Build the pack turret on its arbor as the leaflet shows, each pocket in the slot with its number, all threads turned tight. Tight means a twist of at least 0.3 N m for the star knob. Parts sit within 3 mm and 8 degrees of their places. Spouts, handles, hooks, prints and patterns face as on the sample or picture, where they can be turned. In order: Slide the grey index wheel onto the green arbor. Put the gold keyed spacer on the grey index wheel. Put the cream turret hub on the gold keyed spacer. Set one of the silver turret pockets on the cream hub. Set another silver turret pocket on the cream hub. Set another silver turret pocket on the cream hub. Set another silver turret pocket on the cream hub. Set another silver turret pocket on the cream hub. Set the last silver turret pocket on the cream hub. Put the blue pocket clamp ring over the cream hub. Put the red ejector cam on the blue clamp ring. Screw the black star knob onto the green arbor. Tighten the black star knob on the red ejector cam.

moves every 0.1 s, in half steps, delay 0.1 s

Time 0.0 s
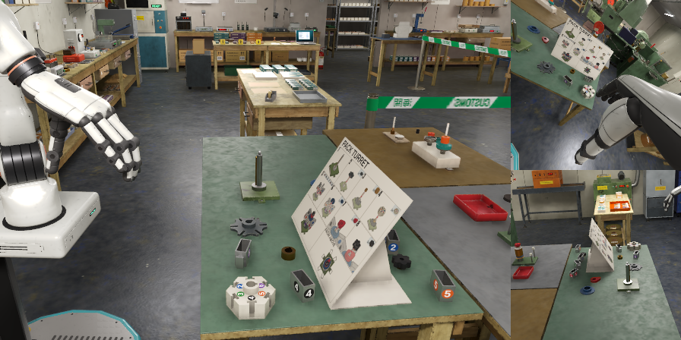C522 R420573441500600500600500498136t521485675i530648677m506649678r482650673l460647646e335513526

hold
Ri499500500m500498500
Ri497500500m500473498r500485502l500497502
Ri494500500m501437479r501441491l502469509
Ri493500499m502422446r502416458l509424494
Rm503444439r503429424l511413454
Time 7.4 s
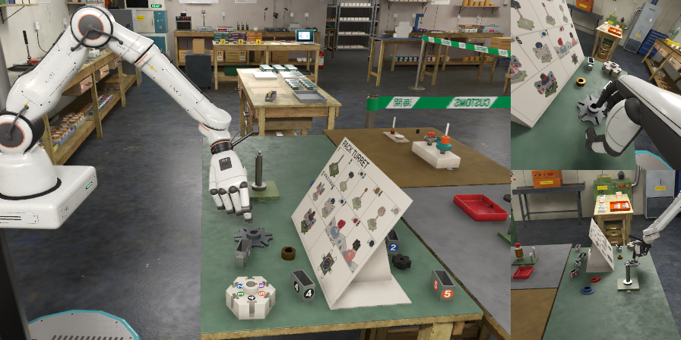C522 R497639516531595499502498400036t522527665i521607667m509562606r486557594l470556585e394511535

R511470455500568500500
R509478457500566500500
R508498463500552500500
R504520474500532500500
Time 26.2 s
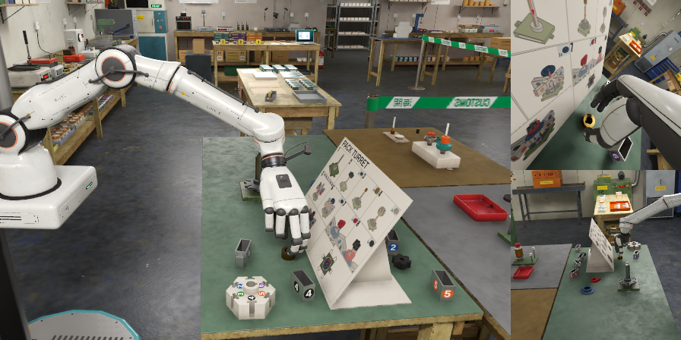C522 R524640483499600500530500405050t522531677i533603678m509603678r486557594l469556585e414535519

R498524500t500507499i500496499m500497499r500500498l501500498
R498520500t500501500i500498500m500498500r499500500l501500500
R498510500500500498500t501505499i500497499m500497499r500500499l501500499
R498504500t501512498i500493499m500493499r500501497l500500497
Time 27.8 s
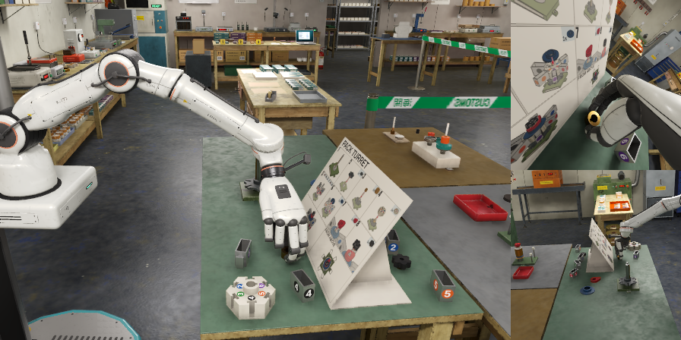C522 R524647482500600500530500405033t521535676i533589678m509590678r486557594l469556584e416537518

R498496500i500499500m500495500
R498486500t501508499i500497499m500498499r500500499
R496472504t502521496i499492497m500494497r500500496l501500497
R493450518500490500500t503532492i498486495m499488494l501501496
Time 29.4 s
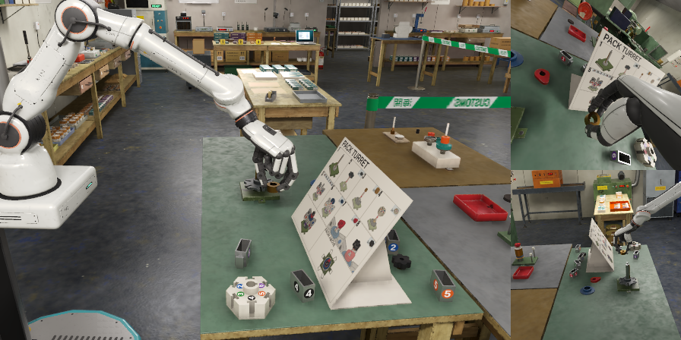C522 R515618528500600498596500472027t521537676i535585678m508586678r486559581l469559573e389506526

R488472561504454500500
R488472561504454500500
R486474563504454502500
R486470567504454500500
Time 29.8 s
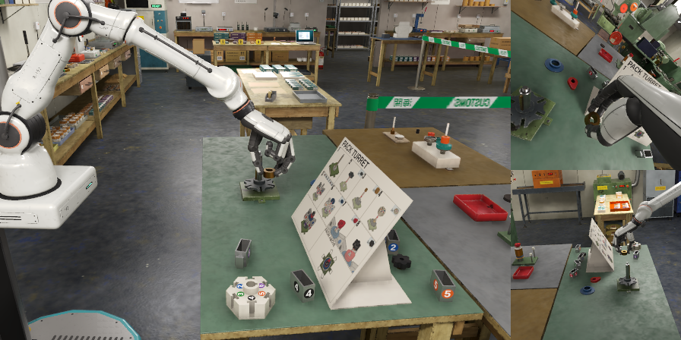C522 R512612542500600499600500508027t521537676i535585678m508586678r486560580l469559572e386504527

R485466575504450500500
R482464585504446500500
R480464594504446502500
R480466595502450502500
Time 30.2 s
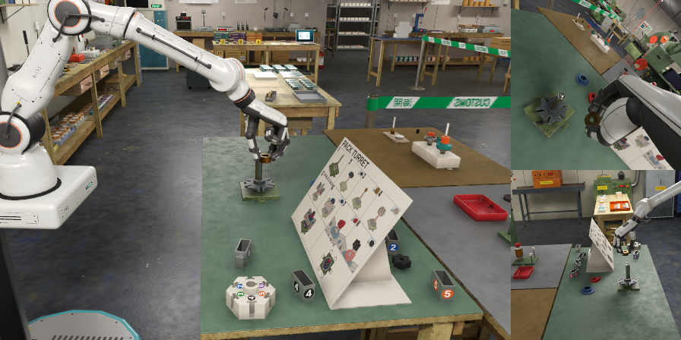C522 R509607555500600499592500539027t521537676i535585678m508586678r486560580l469559572e385504528

R482476589502460500500
R483488579504468502500
R487506553504480502500
R495518520504490500500
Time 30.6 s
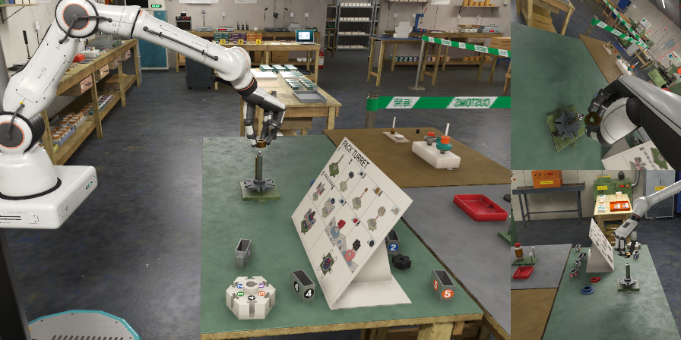C522 R505601578500600499571501570027t521537676i535585678m508586678r486560580l469559572e387506533

R496518504
R500510498
hold
hold
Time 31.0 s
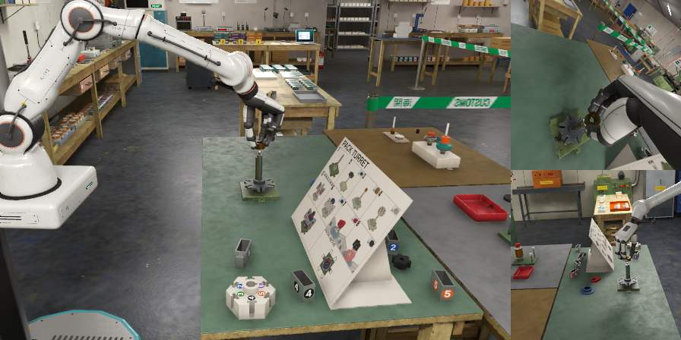C522 R504605581500600500568500573027t521537676i535585678m508586678r486560580l469559572e389507533

hold
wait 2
Rt502531490r500501499
hold
hold
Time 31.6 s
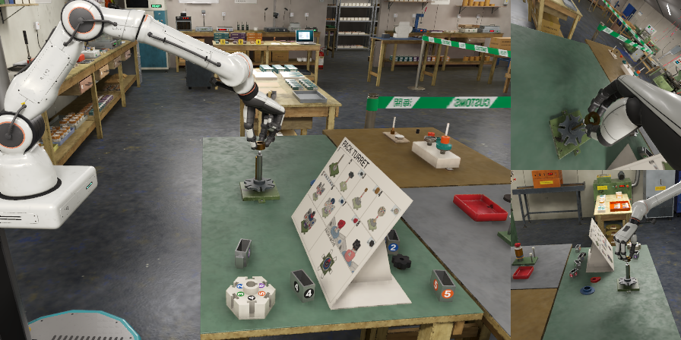C522 R505605581500600500568500573027t521537676i535585678m508586678r486560580l469559572e389507533

R498518500498500500500
R498538502
R498538502
R500520500500502500500
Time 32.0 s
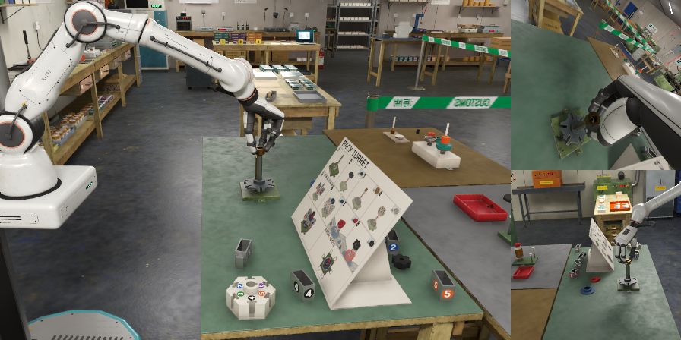C522 R505611581500600499568501573027t521538676i535585678m508587678r486561579l469559572e391509534

R498512498
R498516498
R498522498
R498528498
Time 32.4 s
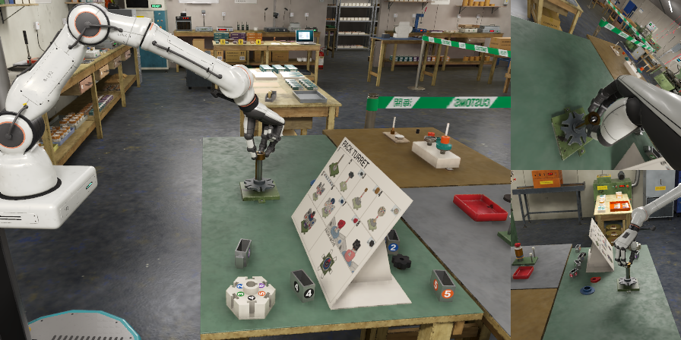C522 R505615582499600499569501572027t521538676i535585678m508587678r486561579l469559572e392510535

R498542498
R498554498
R498558498
R498550498
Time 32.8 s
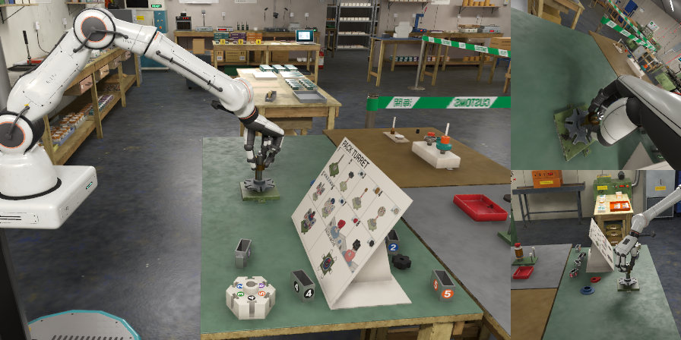C522 R505626582499600499569501572027t521538676i535585678m508587678r486561579l469559572e396513535

R498534496
R498522498
R498512498
R498508498
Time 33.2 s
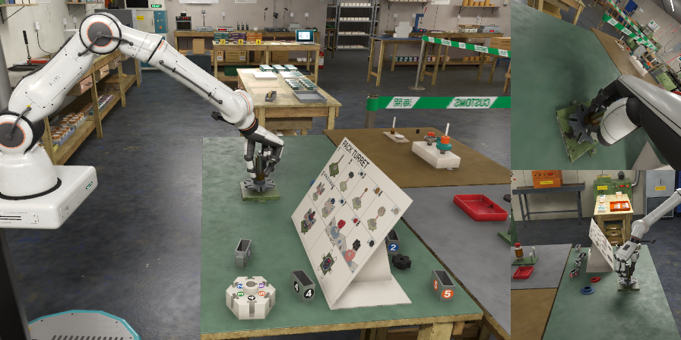C522 R505634582499600499569501572027t521538676i535585678m508587678r486561579l469559572e399516536

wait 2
Rt502516496i498492497m500493497
R498498498t500499500i500499500m500499500
Ri500501500m500501500
Rt500499500i500502500m500502500
R498490498t500499500i500502500m500502500
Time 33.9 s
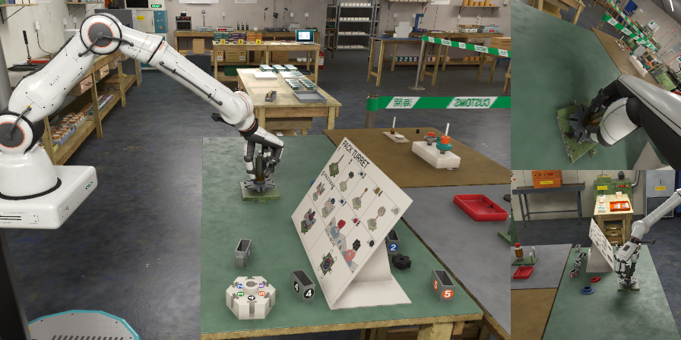C522 R505634582500600499569501572031t521535676i535586678m508588678r486561579l469559572e399516536

R498476498t500498500i500503500m500503500
R498446498t500493500i500513500m500511500r500498505l500498504
R498420498t501490500i499517500m501515500l500498505
R498400496t501493500r500498510l501497508
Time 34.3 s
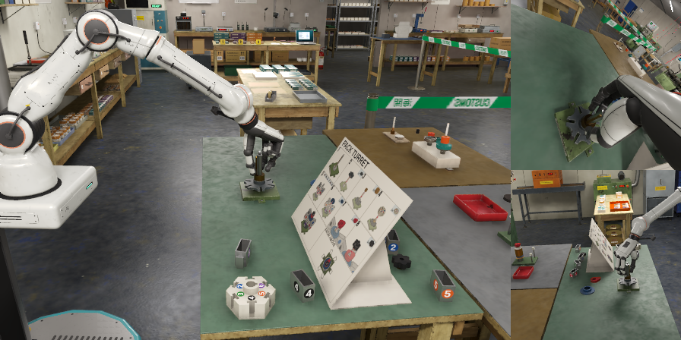C522 R505626582500600499569501572043t521531676i535595678m508596678r486560582l469558574e397514536

R493394492t501499500r500498507l501498506
R482402473t500502500r500500505l500500504
R465424448r500500503l500500502
R447452423r500500503l501500503
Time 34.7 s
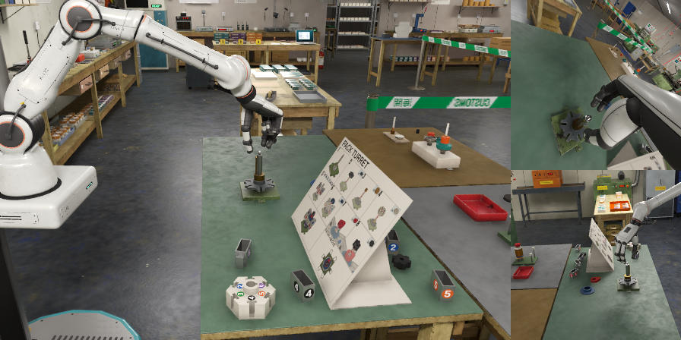C522 R502606578500600499569500572056t521527676i534605678m509605678r486558590l469556581e389507533

R436472406l501500502
R429490398r500499502l501500502
R429502396
R429508396
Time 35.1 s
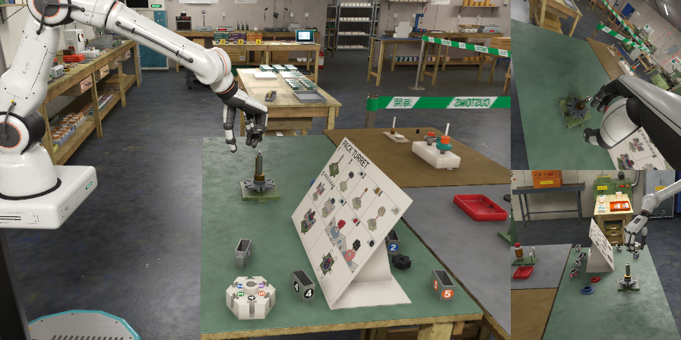C522 R489600558501600500569500572055t521528676i534605678m509605678r486557593l470556584e375498526

R429510398
R427512397
R429512398
R429512396
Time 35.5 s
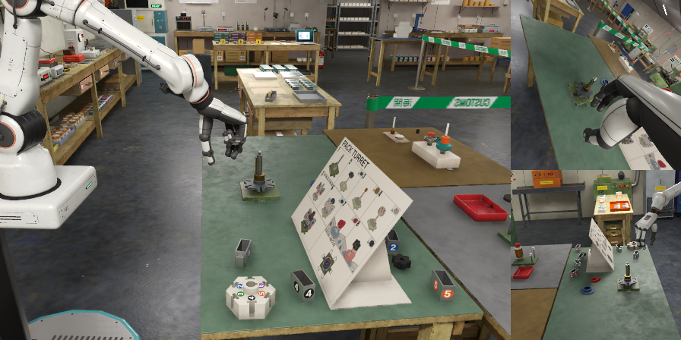C522 R476602539501600500569499572055t521528676i534605678m509605678r486557593l470556584e363493520

R427512397
R429510396
R431510398
R434512404
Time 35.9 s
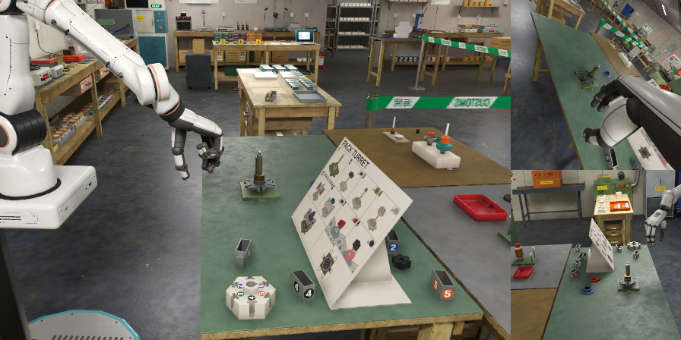C522 R460604516501600500569499572055t521528676i534605678m509605678r486557593l470556584e354491517

R438512412
R454508433
R471506460
R487504481
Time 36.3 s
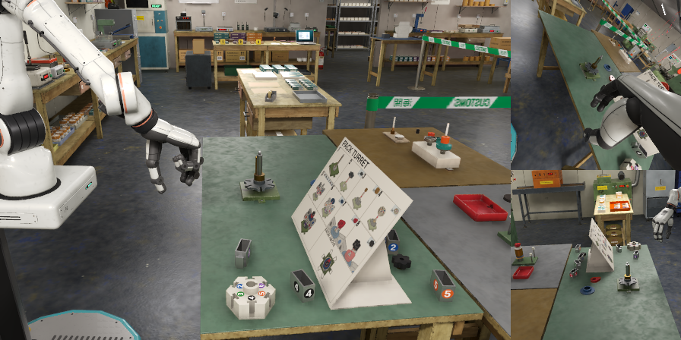C522 R447606497501600500569499572055t521528676i534605678m509605678r486557593l470556584e350491515

R496502494500500502500
hold
R498500500
hold
hold
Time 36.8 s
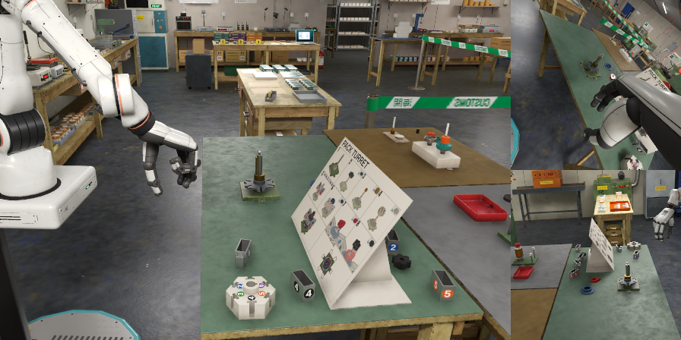C522 R446607496500600500569500572055t521528676i534605678m509605678r486557593l470556584e350491514

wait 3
B502499501
B510498502
R500500500 B521495505
B531492507
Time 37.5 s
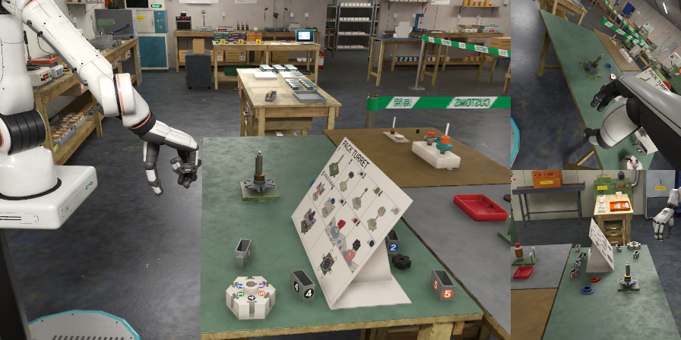C522 R446607496500600500569500572055t521528676i534605678m509605678r486557593l470556584e352491514

B540490509
B549488511
B555487513
B559486514
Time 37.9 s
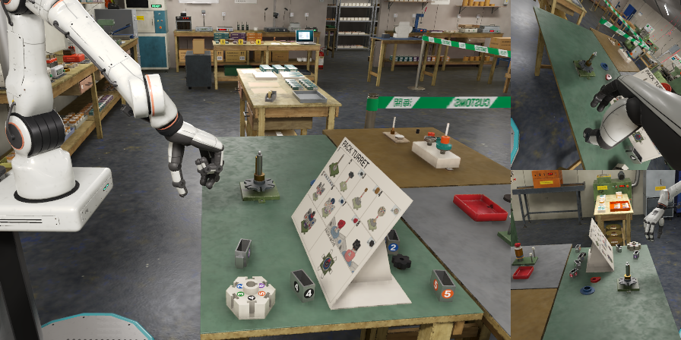C522 R465607495500600500567500574055t521528676i534605678m509605678r486557593l470556584e369491511

B564485515
B564485515
B563485515
B560486515
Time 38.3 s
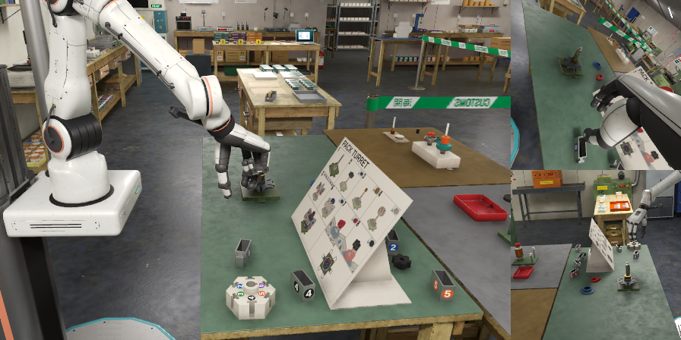C522 R494607495500600500563500577055t521528676i534605678m509605678r486557593l470556584e397491506

B556486514
B550488512
B542490510
R496498502 B534492508
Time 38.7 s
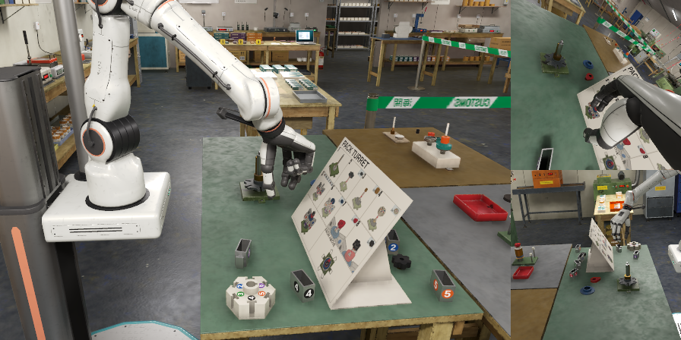C522 R520607496499600500560500580055t521528676i534605678m509605678r486557593l470556584e422491503

B524494506
B513496503
hold
hold
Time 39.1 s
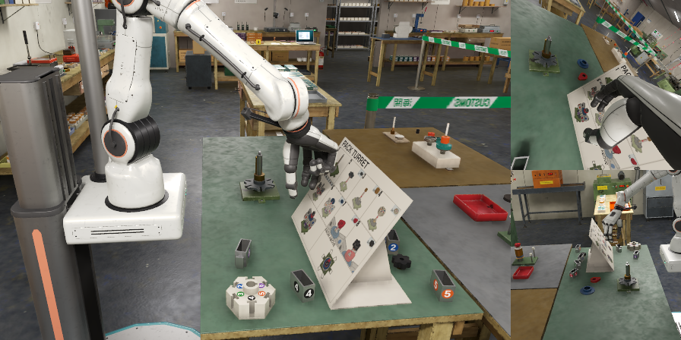C522 R531607497499600500559500581055t521528676i534605678m509605678r486557593l470556584e434491502

hold
hold
hold
hold
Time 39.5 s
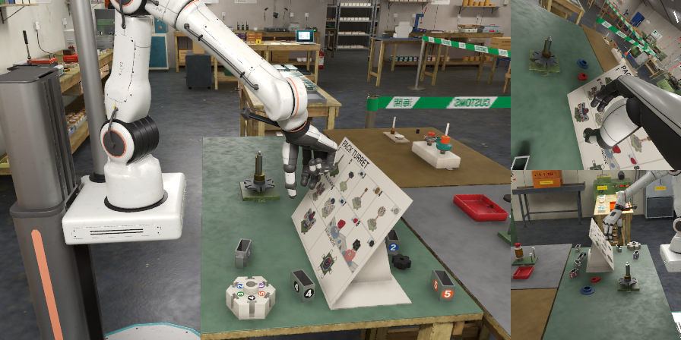C522 R531607497500600500559500581055t521528676i534605678m509605678r486557593l470556584e434491502

hold
R495500490
R488502477
R473508454
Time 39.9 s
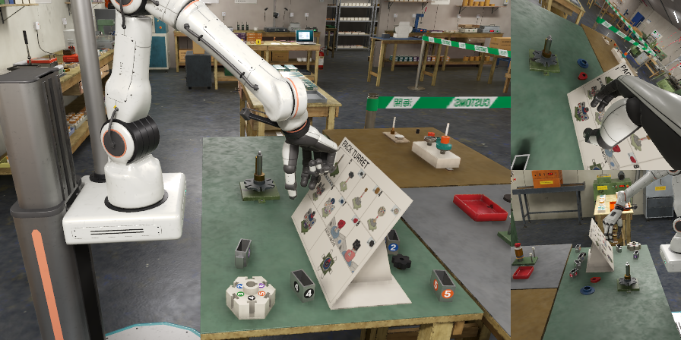C522 R530607495500600500559500581055t521528676i534605678m509605678r486557593l470556584e434491502

R463512431
R454516411
R447518398
R443520394
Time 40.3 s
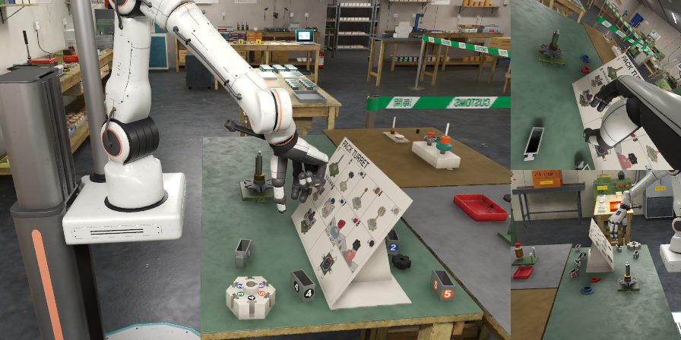C522 R522610479501600501559499581055t521528676i534605678m509605678r486557593l470556584e434491499

R443520392
R443522392
R443524392
R445528394
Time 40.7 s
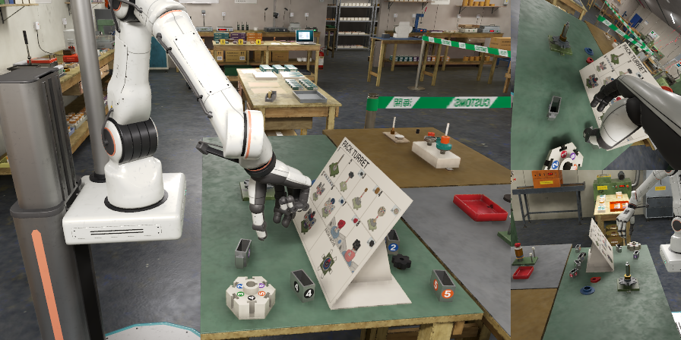C522 R509614455501600501559498581055t521528676i534605678m509605678r486557593l470556584e436493490

R451532402
R463542429
R477548458
R491544483
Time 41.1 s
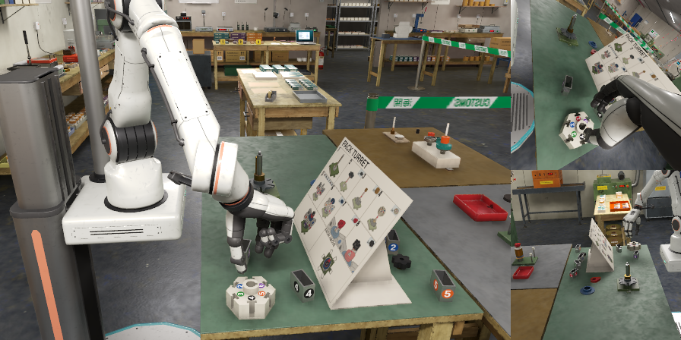C522 R500621438501600502559498581055t521528676i534605678m509605678r486557593l470556584e439497477

R498536496
R500526502
R500514502
hold
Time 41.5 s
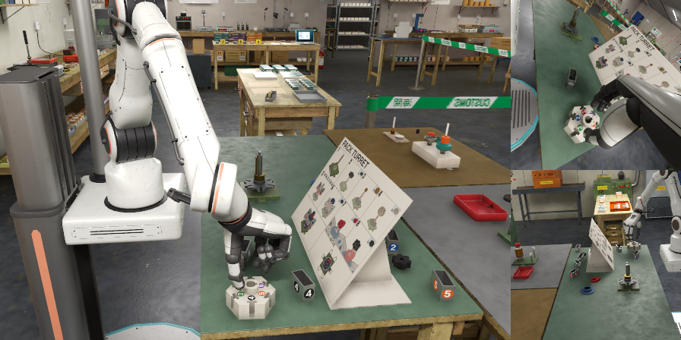C522 R499630436500600501559499581055t521528676i534605678m509605678r486557593l470556584e442500472

hold
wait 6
R500498504
hold
hold
